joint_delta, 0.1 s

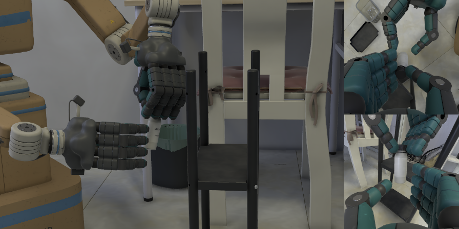R joints 41 -8 50 82 -57 -23, 625 185 424, 26 95 -17, 96 -23 18, 46, tips 0 -37 180, 43 34 184, 14 34 184, -14 34 184, -43 34 184. L joints 42 28 96 41 -108 23, 624 255 506, 13 -22 -97, -99 -8 -12, 17, tips 0 22 178, 43 -21 183, 14 -21 183, -14 -21 183, -43 -21 183. Torso joints 160. Camera 1800 -537 862, -78 57 -25, 59 81 -3

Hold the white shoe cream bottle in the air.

R500500500500500500499t500500500i500500500m500500500r500500500l500500500 L502499498496496230485t500478490i500512496m500512496r500514495l500512496
